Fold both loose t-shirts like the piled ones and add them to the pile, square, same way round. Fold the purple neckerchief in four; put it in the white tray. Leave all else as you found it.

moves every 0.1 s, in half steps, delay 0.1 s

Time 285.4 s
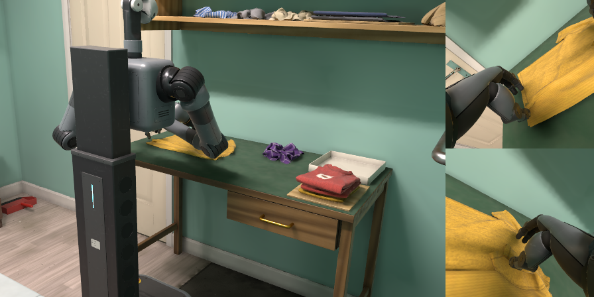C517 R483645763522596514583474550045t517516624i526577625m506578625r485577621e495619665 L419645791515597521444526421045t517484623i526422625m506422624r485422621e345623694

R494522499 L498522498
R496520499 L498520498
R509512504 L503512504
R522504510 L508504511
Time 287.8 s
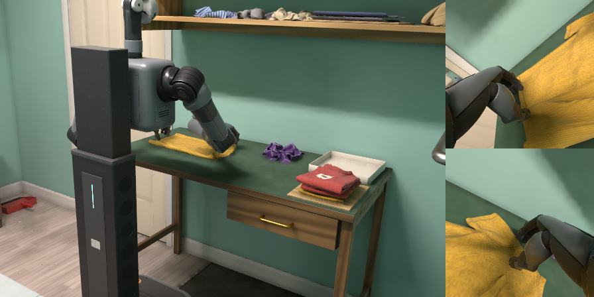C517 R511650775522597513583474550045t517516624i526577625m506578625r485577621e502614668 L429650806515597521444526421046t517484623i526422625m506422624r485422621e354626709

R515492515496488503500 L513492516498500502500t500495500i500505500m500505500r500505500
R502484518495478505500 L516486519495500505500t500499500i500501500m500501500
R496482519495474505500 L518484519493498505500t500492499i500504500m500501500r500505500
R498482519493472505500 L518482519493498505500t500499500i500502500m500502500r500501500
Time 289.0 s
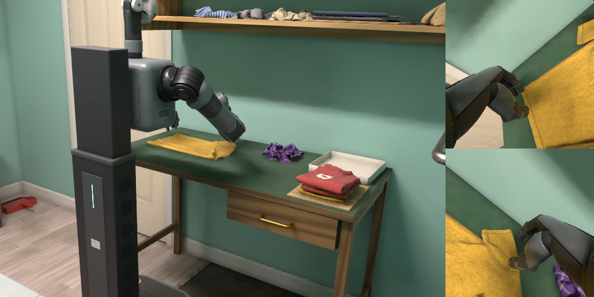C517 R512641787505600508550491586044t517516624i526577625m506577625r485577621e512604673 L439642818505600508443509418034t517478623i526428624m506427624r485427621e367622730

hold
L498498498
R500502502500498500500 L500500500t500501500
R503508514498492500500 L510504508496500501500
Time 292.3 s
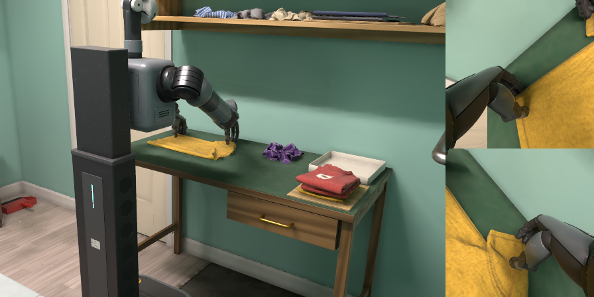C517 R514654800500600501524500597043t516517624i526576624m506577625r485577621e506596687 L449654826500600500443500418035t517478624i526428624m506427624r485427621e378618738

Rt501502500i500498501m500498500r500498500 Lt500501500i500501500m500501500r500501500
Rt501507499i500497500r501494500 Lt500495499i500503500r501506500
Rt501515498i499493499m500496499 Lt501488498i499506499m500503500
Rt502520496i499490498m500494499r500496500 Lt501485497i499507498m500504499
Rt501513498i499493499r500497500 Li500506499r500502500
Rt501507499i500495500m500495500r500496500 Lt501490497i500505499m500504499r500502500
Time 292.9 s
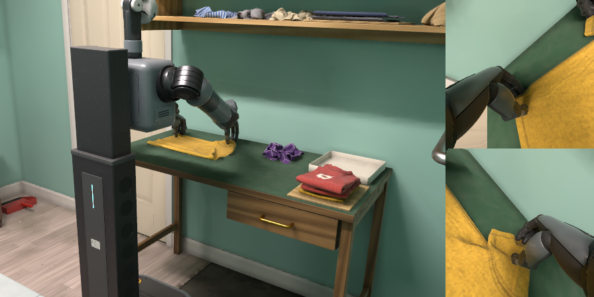C517 R514655800500600501524500597026t517529622i526570624m506573624r485571621e506596687 L448654825500600500443500418023t517471622i525433623m506430624r486433621e378618738

R500504500t500500501i500499500r500495500 Lt500496499i500502500r500503500
Rt499498501r500495500 Lt501495499i500503500m500503500
Rt499497501m500498500r500496500 Lr500502500
Ri500499501m500498500 Lt501495499i500504499m500502500r500502500
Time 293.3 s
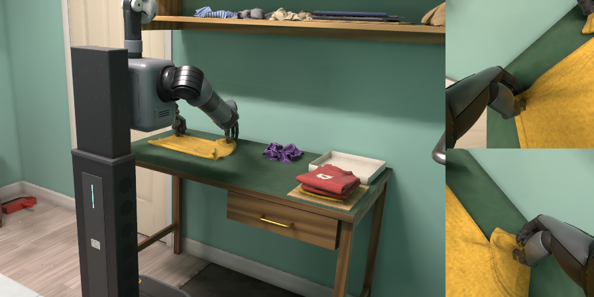C517 R514655800500600501524499597017t518534621i525566623m506569624r486566621e506596687 L448654826500600500443500418012t518464620i525437623m506434623r486436621e378618738

Lm500503500r500503500
Rt500501500i500498500m500497500r500499500 Lt500495499i500504499m500503500
Rt501508498i500494498m500495499r500498500 L500502500t500493498i500505499m500503499r500502500
Rt501514496i499491498m500494499 Lt501491497i499507499m500504499
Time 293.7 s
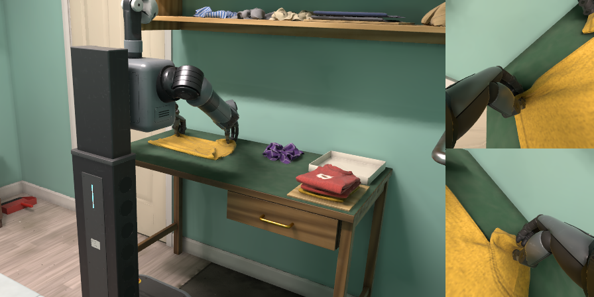C517 R514655800500600501524499597017t517533622i525566624m506567624r486564621e506596687 L448655826500600500443500418005t518460620i525440622m506437623r486438621e378618738

Rt502520492i499488496m500493498 Lt501488496i499509498m500505499r500502500
Rt502517493i499489497m500493498r500498500 Lt502486495i499510497m500505499r500502500
Ri499490497m500494499r500497500 Lt502485494i499511496m500505499r500503500
Rt502513495i499489497r500497500 Lt502484493i499512496m500506498r500503500
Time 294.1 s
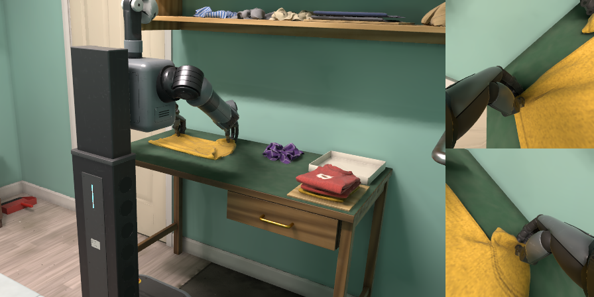C517 R514655800500600501524499597000t518545618i525559622m506560622r486562621e506596687 L449654826500600501443500418000t517457620i525441623m506440623r486440621e378618738

Rt502515494i499488496m500495499r500497500 Li499513496r500503500
Rt502515493i499487496r500497500 Lt503483492i499514495m500507498
Rt502516493i499486495m500494499r500497500 Lt503481491i499515494r500502500
Rt502517492i499485494r500497500 Lm500508497
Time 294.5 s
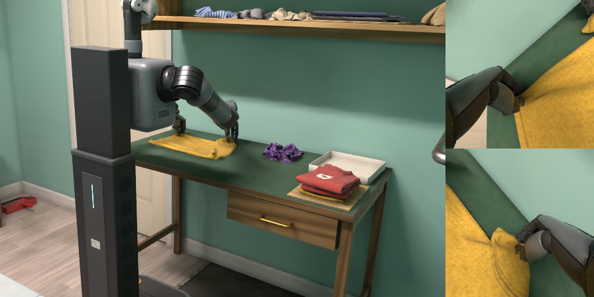C517 R514655800500600501524499597000t518545619i525559623m506558622r486558621e506596687 L448654826500600501443501418000t517457620i525441624m506441623r487444621e378618738

Rm500494498 Lt503480491i499516494
Ri499484494r500498500 Lr500501500
hold
Rt503518491 Lt503479490m500508497r500501500
Rm500494497
Li499517494r500501500
hold
Li499517493m500509496
Li499517493r500501500
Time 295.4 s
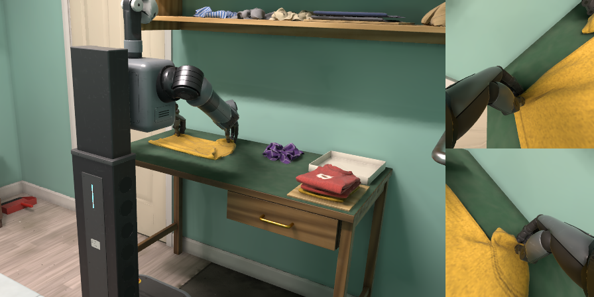C517 R514655800500600501524499597000t518545620i525559624m506556623r487554621e506596687 L448654826500600501443501418000t517457621i525442624m506442624r487447621e378618738

hold
R500502500 L500504500
R497488496498502500500 L498498498
R495472493498506500500 L497492496
R494462489500506500500 L497486496
R491460484500506500500e521500484 L497482495
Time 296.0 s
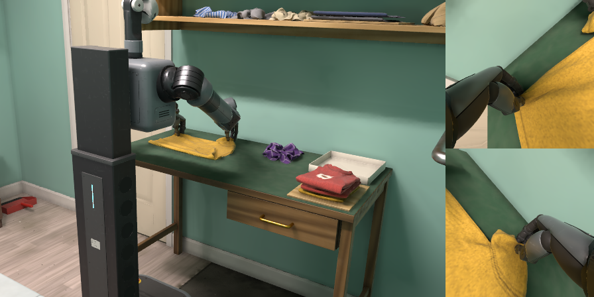C517 R513651799499600500526500596000t518545620i525559624m506556623r487554621e507597686 L448653825500600500443500418000t517457621i525442624m506442624r487447621e378618738

R488462482500506500500e519500484 L495480493
R488464482500506500500 L495482493
R486468480500506500500 L495486495
R485468478500506500500 L495486493
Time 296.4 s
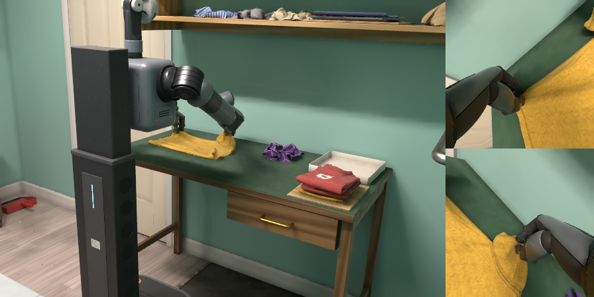C517 R511643795500600500531500595000t518545620i525559624m506556623r487554621e511597682 L447649824500600500443500418000t517457621i525442624m506442624r487447621e377618738

R483472477500506500500 L492486491
R483472475500506500500 L492488491
R480476473500506500500 L492490491
R480480471498506500500 L494490491
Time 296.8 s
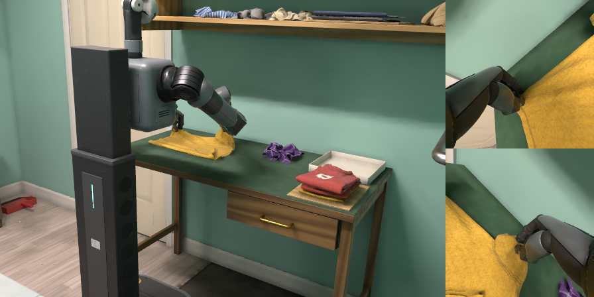C517 R507637790500600501535499594000t518545620i525559624m506556623r487554621e513599678 L446647822500600500443500418000t517457621i525442624m506442624r487447621e375618737

R480484471498506500500 L494492489
R482488471500506500500 L492494489
R480492471500506500500 L492494489
R480494469500506500500 L492496489
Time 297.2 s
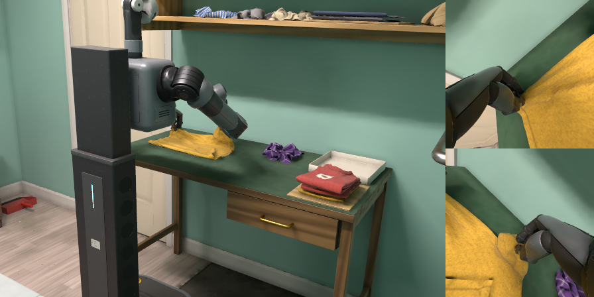C517 R503634784500600501539500592000t518545620i525559624m506556623r487554621e514602674 L444645820500600500443500418000t517457621i525442624m506442624r487447621e374619736

R480498469498506500500 L492498489
R480502471498506500500 L492500489
R480506473500506500500e501510484 L494500491
R480510471500506500500e500510482 L494502491
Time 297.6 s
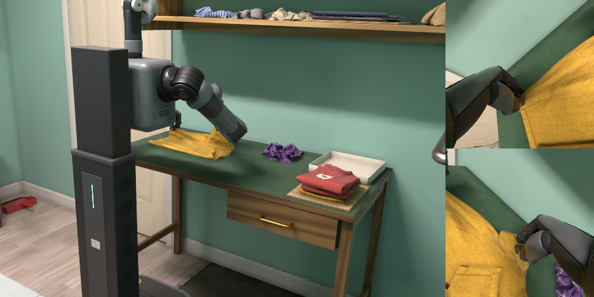C517 R499634777500600500543500590000t518545620i525559624m506556623r487554621e513605670 L443645818500600500443500418000t517457621i525442624m506442624r487447621e372620734

R482514473500506500500e498512482 L494504489
R483516475500506500500 L494506489
R483520475498506500500 L492508491
R483522477498506500500 L493510493
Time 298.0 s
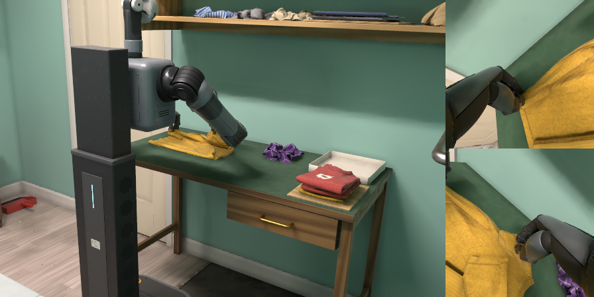C517 R495637772500600501548500588000t518545620i525559624m506556623r487554621e513608666 L442646816500600500443500418000t517457621i525442624m506442624r487447621e370621732

R484526481500506500500 L495510493
R486528482500506500500 L496512493
R488530482500506500500 L497512495
R491530484500506500500 L495512495
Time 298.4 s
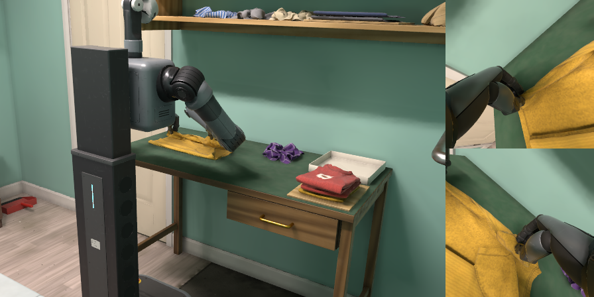C517 R492642767500600500551500586000t518545620i525559624m506556623r487554621e511611663 L440648814500600500443500418000t517457621i525442624m506442624r487447621e369622730

R491534487500506500500 L497514495
R492532491500506500500 L497514496
R497520495
R500506498i499484494
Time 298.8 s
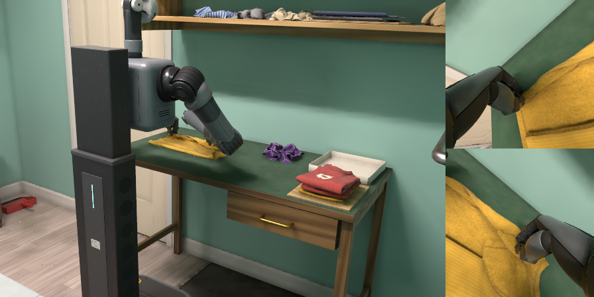C517 R490649765500600500555500583000t518545620i525559624m506556623r487554621e509614660 L440651814500600500443500418000t517457621i525442624m506442624r487447621e368622729

hold
Rr500499500
Rt503519491
Ri499484493
Rm500493498
hold
Ri499483493m500493497
R497500496t503520491r500499500 L502496502
R495500493i499482493 L503492505
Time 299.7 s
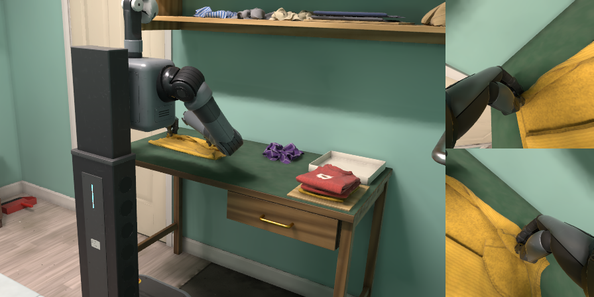C517 R490649765500600500555500583000t518545620i525559624m506556624r487553621e509614660 L440651814500600500443500418000t517457621i525442624m506442624r487447621e368622729

R495500493m500493497 L506490509
R495500493t503520490 L506490509
R495502493m500492497r500499500 L506496509
R497502495i498481492m500492496 L506504509
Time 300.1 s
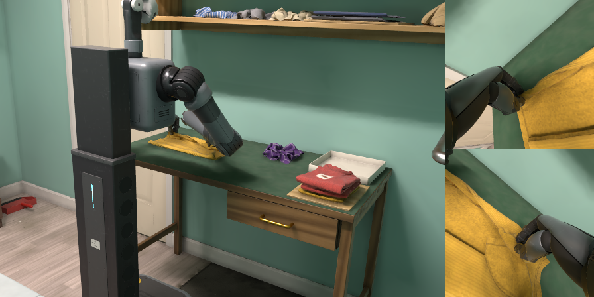C517 R489649763500600500555500583000t518546621i525559625m506556624r487553621e509614659 L441649815500600500443500418000t517457621i525442624m506442624r487447621e370621730

R497500496 L506510509
R497498496498502500500m500492496 L506510509
R497500496495504503500t502515493i499484494m500494497r500501500 L503506505496500503500t502483493i499514495m500507498r500499500
R498500500491508508500t500501499i499493497m500499499r500505500 L500500502491500506500t501497499i500505498m500502499r500495500
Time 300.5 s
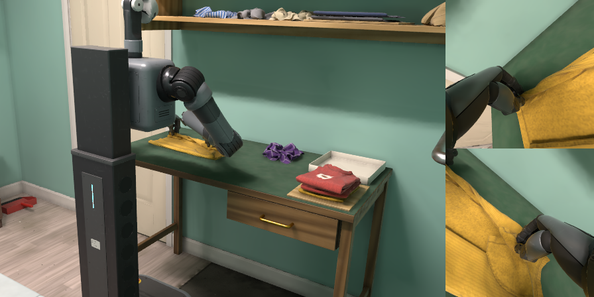C517 R489649762499600500556500583000t518546621i525559625m506556624r487552621e508615658 L442651817500600500443500418000t517457621i525442624m506442624r487447621e371621732

R498500502491510508500t499489503i500500499m500504501r499507499 L498498498489500506500t500508502i500499500m500498500r499493500
R498498500489512508500t499488503i500500499m500503501 L498498498489500506500t499509502m500498500
R498500498489512508500t499484503i500505501m500507501r499507500 L498498498489498506500t499513502i500495500m500494500r499494500
R498498500490510510500t500493501i500503501m500503500r500503500 L500498498491498508500t500507501i500497500m500497500r500497500
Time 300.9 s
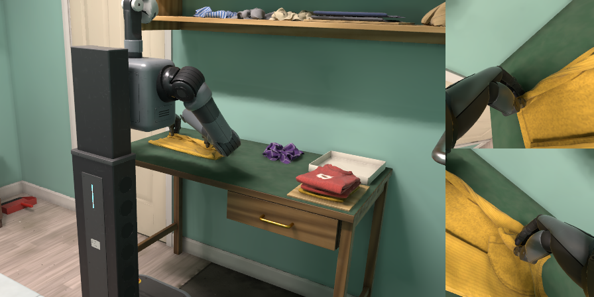C517 R488649762494600493561509579004t517538623i525559624m506559625r486558620e506615661 L442651817495600493443492418006t517463623i525441624m506441624r486441621e373619735

R500500502490510510500t500494500i501506501m500506500r499506500e496494519 L500498498491500508500t500507500i501494500m500495500r499494500
R498500500490510510500t501500500i500501500m500501500r500502500 L500498498489502506500t500502500i500498500m500498500r500497500
R498500500489510508500t500495500i501506500m500506500r499507500 L500498498489500506500t500505500i501495500m500495500r499494500
R498500500487510509500t500499500i500501500m500501500r500502500 L498498498489500508500t500502500i500498500m500497500r500498500
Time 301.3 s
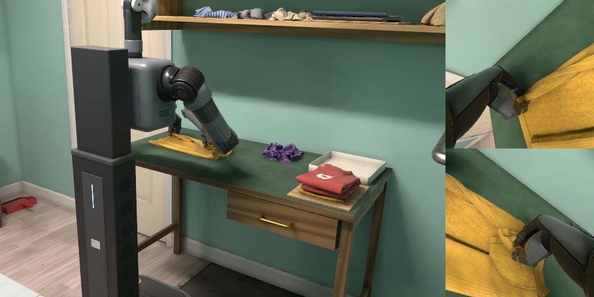C517 R487649762486598487566520573018t517529624i525564625m506564625r486564621e505614665 L442650816490599486444483419020t517471623i525436624m506436624r486435621e375618738

R498498500489512508500t500494500i501506500m500506500r499506500 L498498498489500508500t500506500i501494500m500494500r499494500
R498498500489510508500t500495500m500505500 L498498498491500506500t500504500
R490500492493506505500 L496500493495500503500r500497500
R480500484i500502500 L491500487
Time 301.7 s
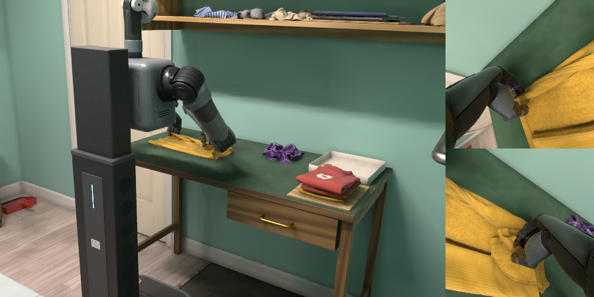C517 R487649762478596480570530565028t517524624i526569625m506569625r485570621e502613669 L441650816485596478445474421030t517476623i526430624m506430624r485430621e378616741

R478500480r500501500 L489500484
R475500478 L488498482
R476502480 L491500484
R476502480 L489502486
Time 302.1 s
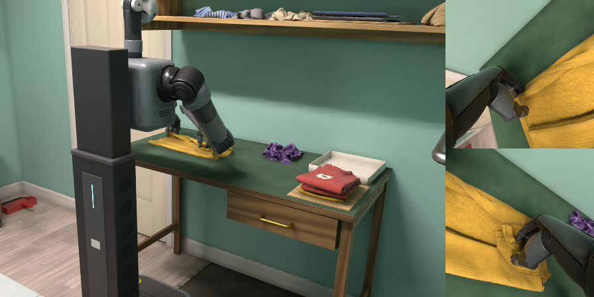C517 R482649758477595479570531564032t517523624i526571625m506571625r485571621e501615667 L439650813485596478445473421032t517477623i526429624m506429624r485429621e376617739

R478500480 L489500486
R478500480 L489500484
R476500480 L491498484
R476500480 L491500484
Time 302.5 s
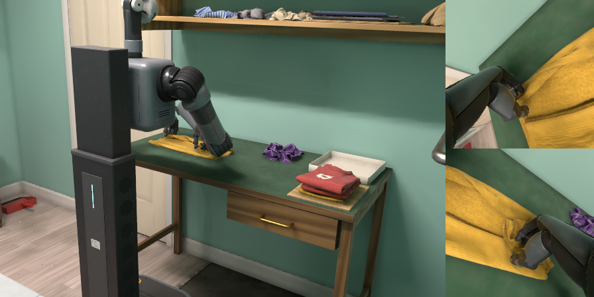C517 R477649754477595479570531564032t517522624i526571625m506571625r485571621e499617664 L437650809485596478445473421032t517477623i526429624m506429624r485429621e373618737

R478500480 L489500484
R478502480 L489500484
R476500480e498504490 L489500484
R476500480e498504492 L489500486
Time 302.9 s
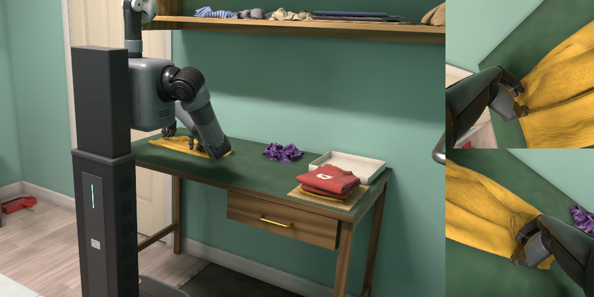C517 R473649750477595479570531564032t517522624i526571625m506571625r485571621e498619661 L435650806485596478445473421032t517477623i526429624m506429624r485429621e371620734

R478500480 L489502484
R478500480 L491500484
R485490485 L493488487
R494480489 L495476493
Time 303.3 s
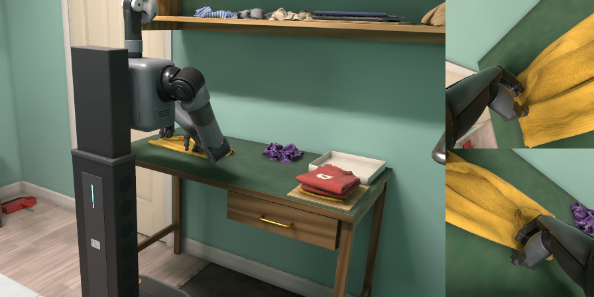C517 R468649745477595479570531564032t517522624i526571625m506571625r485571621e497621659 L432650803485596478445473421032t517477623i526429624m506429624r485429621e369621731

R500474490 L497470496
R500472490 L497470496
R502472489 L495470495
R500474492 L495470495
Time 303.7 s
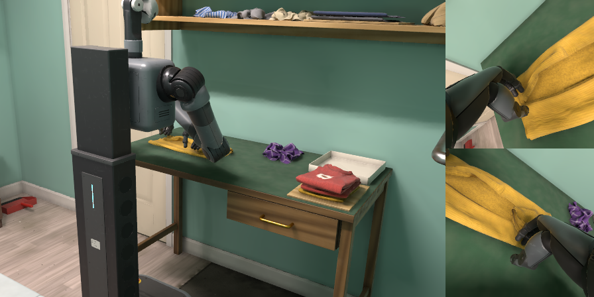C517 R467644743477595479570531564032t517522624i526571625m506571625r485571621e497621659 L432645801485596478445473421032t517477623i526429624m506429624r485429621e368621732

R499484494 L497480496
R500494498
hold
hold
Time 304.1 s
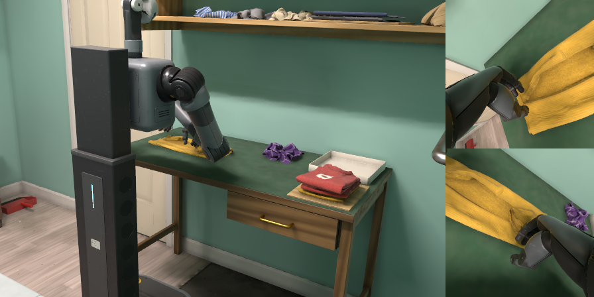C517 R467641742477595479570531564032t517522624i526571625m506571625r485571621e497621659 L431640801485596478445473421032t517477623i526429624m506429624r485429621e368620732

R517494495504488499500t500498500i500501500m500501500r500501500 L516496487498510502500
R534488487507476496500t500496500i500504500m500504500r500504500 L531494473498518502500
R544486483509470494500 L540492465500522500500
R544484485509470494500 L540492465500522500500
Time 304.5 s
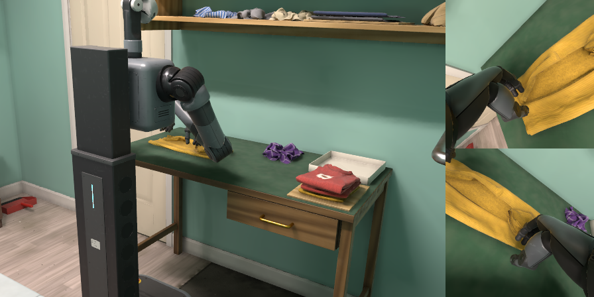C517 R470639741480596480565528571035t517521624i526573625m506573625r485573621e500620656 L434640798482596478440472425032t517477623i526429624m506429624r485429621e369620733

R542484485509470494500e547484460 L536492468498522502500
R542486485509470494500e547482458 L536492468498522502500
R544486485509470496500 L536492468498524500500
R544486485509470496500 L538492468498524500500
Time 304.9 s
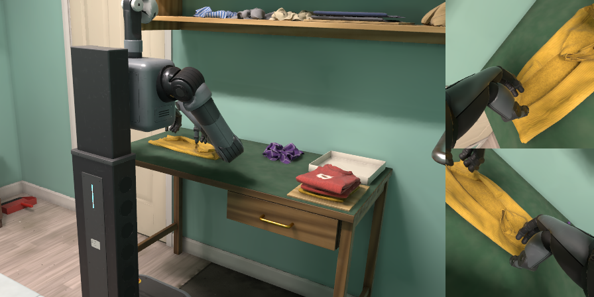C517 R480636738489598483548520585040t517519624i526575625m506575625r485575621e510617648 L442638791478596481429471436032t517477623i526429624m506429624r485429621e372620734

R542486485509470494500 L536492468498522500500
R542486485509470494500 L536492468498522500500
R543486489509470494500 L536494468498522500500
R545490491507470496500 L536494468498522500500
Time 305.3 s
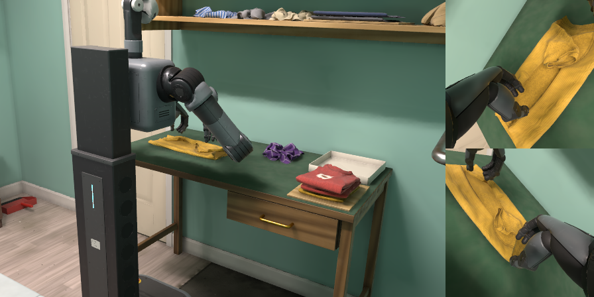C517 R490634735495599488528513595040t517519624i526575625m506575625r485575621e517613638 L450636784474595484419470449032t517477623i526429624m506429624r485429621e376619735

R546494497506468499500 L535496469500522500500
R547496503504466499500 L535500471500520500500
R549498509504466499500 L535502471500518500500
R549498513504466501500 L533504473500518500500
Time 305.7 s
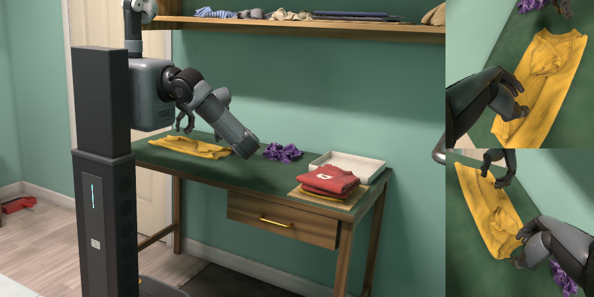C517 R500632734499600492504508600040t517519624i526575625m506575625r485575621e523607631 L458636778472595488412469463032t517477623i526429624m506429624r485429621e380619736

R549500513504466501500 L531504473500520500500
R549500513504466501500 L533504471500520500500
R551500512504464499500 L533502471500518500500
R551498510502464500500 L533504471500518500500
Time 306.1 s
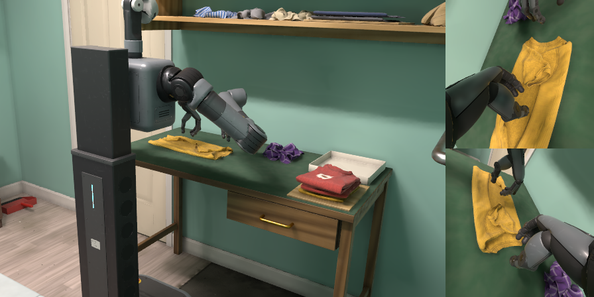C517 R511632737500600495479504598040t517519624i526575625m506575625r485575621e528601629 L465636772470595492408469476032t517477623i526429624m506429624r485429621e384618737

R551498512502466502500 L533504471500520500500
R549500513504466501500 L531504471500520500500
R545500511504466501500 L529508474500520498500
R539500513504466499500 L526510478500518498500
